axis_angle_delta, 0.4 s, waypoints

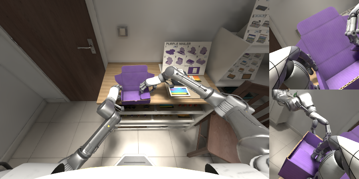R 596 -91 886, -2 23 -97, -6 97 24, 50, tips 13 18 134, 25 84 135, 6 84 135, -12 85 131. L 588 110 885, 55 -16 -82, -83 2 -56, 35, tips 14 -25 134, 25 -77 136, 7 -76 136, -11 -77 131. Base. Head 0 50. Camera 130 -1 1472, 64 0 -77, 0 -100 0

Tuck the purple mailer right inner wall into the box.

right position: 0.1 -0.1 -1.5; rotation: -1.00 -0.07 0.00 15.2; gripper: 0.0; thumb: 0.5 4.4 -1.5; index: -0.2 -2.5 -0.6; middle: 0.0 -1.2 -0.3; ring: 0.0 -0.5 0.0
left position: 0.0 0.0 -0.5; rotation: 0.22 0.98 0.00 0.8; gripper: 2.1; thumb: 0.0 0.1 0.0; index: -0.2 1.0 -0.2; middle: 0.0 0.0 0.0; ring: 0.0 0.0 -0.1
base: 0.0 0.0 0.0
head: 0.1 -0.1
